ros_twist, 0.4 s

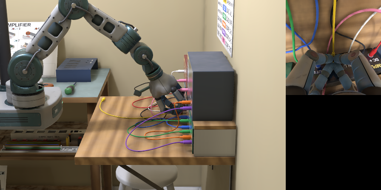R 632 -21 47, 50 18 -85, 61 62 49, 4, tips 0 -14 155, 14 0 155, 0 9 153, -10 0 154. Base. Camera 567 -1697 604, -4 96 -29, 100 3 -2

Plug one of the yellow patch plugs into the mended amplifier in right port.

twist: {linear: {x: 0.018, y: 0.000, z: 0.000}, angular: {x: 0.00, y: 0.00, z: 0.00}}
gripper: {position: 0.000}
thumb: {thumb_x: 0.000, thumb_y: 0.000, thumb_z: 0.000}
index: {index_x: 0.000, index_y: 0.000, index_z: 0.000}
middle: {middle_x: 0.000, middle_y: 0.000, middle_z: 0.000}
ring: {ring_x: 0.000, ring_y: 0.000, ring_z: 0.000}
cmd_vel: {linear: {x: 0.000, y: 0.000}, angular: {z: 0.000}}
